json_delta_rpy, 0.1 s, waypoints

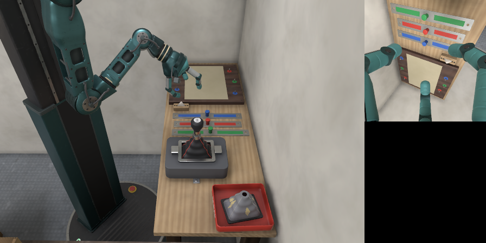R 235 306 251, 19 37 -91, -95 -17 -27, 79, tips 0 -48 152, 41 24 152, -42 24 152. Base. Camera 772 -413 883, -46 58 -67, 79 61 -1

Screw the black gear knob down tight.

{"arm": {"position": {"x": -0.8, "y": 1.9, "z": 0.6}, "rotation": {"roll": 0.8, "pitch": -0.1, "yaw": 0.8}, "thumb": {"thumb_x": 0.0, "thumb_y": -0.2, "thumb_z": 0.0}, "index": {"index_x": 0.4, "index_y": 0.0, "index_z": 0.0}, "middle": {"middle_x": -0.5, "middle_y": 0.5, "middle_z": 0.0}}, "base": {"forward": 0.1, "left": 0.0, "turn_left": 0.0}}
